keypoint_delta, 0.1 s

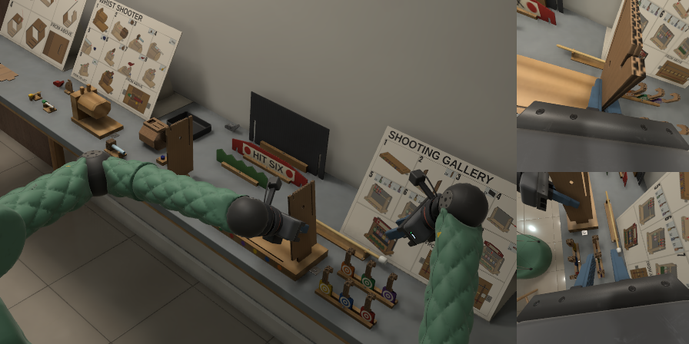R 336 915 1080, -38 75 54, 66 -19 72, 29. L 145 1013 1189, 62 57 54, 73 -15 -67, 5. Base. Camera 1124, 3 58 81, 100 -4 0

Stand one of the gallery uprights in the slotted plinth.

R500500500 L506502495490501510498498503 B500500500
